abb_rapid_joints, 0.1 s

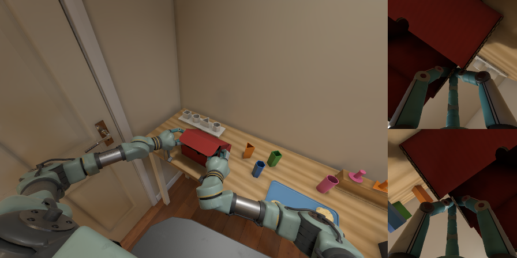R joints 50 4 -91 101 12 -112 99, 544 91 106, 96 8 -27, 21 42 88, 1, tips 0 -6 146, 11 7 146, -7 3 146. L joints 22 58 -41 102 50 -10 -11, 585 281 106, 83 -49 -27, -1 47 -88, 3, tips 0 11 145, 11 -6 145, -4 0 144. Torso joints 464. Base. Head 23 41. Camera 103 36 627, 69 29 -66, 39 -92 0
T_ROB_R: MoveAbsJ [49.6,3.8,-90.7,100.8,11.6,-112.0,99.3], vmax, fine, tool0;
T_ROB_R: g_MoveTo 1.4;
T_ROB_R: Set_thumb [0.0,-5.6,146.0];
T_ROB_R: Set_index [10.8,7.1,145.7];
T_ROB_R: Set_middle [-6.8,3.4,146.1];
T_ROB_L: MoveAbsJ [22.0,58.2,-41.3,102.5,49.9,-9.8,-10.7], vmax, fine, tool0;
T_ROB_L: g_MoveTo 2.5;
T_ROB_L: Set_thumb [0.0,10.9,145.1];
T_ROB_L: Set_index [11.0,-5.9,145.1];
T_ROB_L: Set_middle [-4.4,0.2,144.1];
Set_torso [463.7];
Set_base [0.0,0.0,0.0];
Set_head [23.0,41.2];

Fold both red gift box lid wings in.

T_ROB_R: MoveAbsJ [49.8,3.9,-91.8,100.5,10.7,-111.2,99.4], vmax, fine, tool0;
T_ROB_R: g_MoveTo 0.0;
T_ROB_R: Set_thumb [0.0,1.9,141.9];
T_ROB_R: Set_index [2.6,1.4,140.7];
T_ROB_R: Set_middle [3.5,-2.7,139.7];
T_ROB_L: MoveAbsJ [21.1,57.6,-40.8,101.8,48.9,-8.1,-11.8], vmax, fine, tool0;
T_ROB_L: g_MoveTo 0.0;
T_ROB_L: Set_thumb [0.0,5.2,142.2];
T_ROB_L: Set_index [3.7,-2.0,141.1];
T_ROB_L: Set_middle [3.4,2.3,139.9];
Set_base [0.0,0.1,0.0];
